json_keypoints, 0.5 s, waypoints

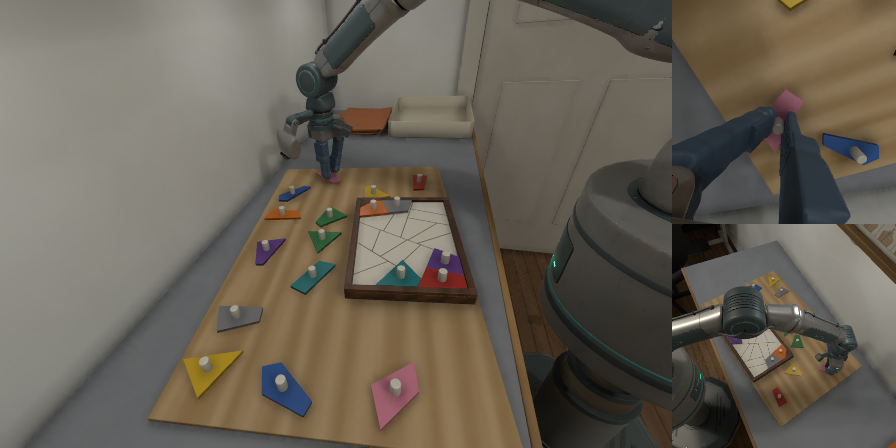R 737 5 34, 1 -1 -100, 17 99 -1, 12. Base. Camera 222 606 428, 52 -62 -59, -80 -59 -8
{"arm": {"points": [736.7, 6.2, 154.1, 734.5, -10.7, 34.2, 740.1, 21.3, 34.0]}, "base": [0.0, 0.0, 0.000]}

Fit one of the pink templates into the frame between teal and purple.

{"arm": {"points": [693.8, 25.8, 200.4, 694.4, 11.4, 80.4, 692.6, 39.8, 80.4]}, "base": [0.2, -0.2, 0.000]}
